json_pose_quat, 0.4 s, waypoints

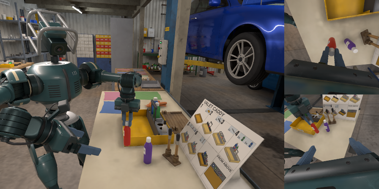R 612 -188 271, 14 81 -58, 99 -16 0, 110. L 518 88 197, 0 -1 -100, 89 46 0, 18. Base. Camera 1032 -444 588, -60 74 -31, 77 64 4
{"right": {"position": [0.612, -0.188, 0.271], "rotation": [0.297, -0.677, -0.574, -0.352], "gripper": 0.110}, "left": {"position": [0.518, 0.088, 0.197], "rotation": [0.003, 0.520, 0.854, -0.002], "gripper": 0.018}, "base": [0.000, 0.000, 0.000]}

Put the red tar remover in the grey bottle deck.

{"left": {"position": [0.488, 0.232, 0.226], "rotation": [0.000, 0.406, 0.914, -0.003], "gripper": 0.011}}
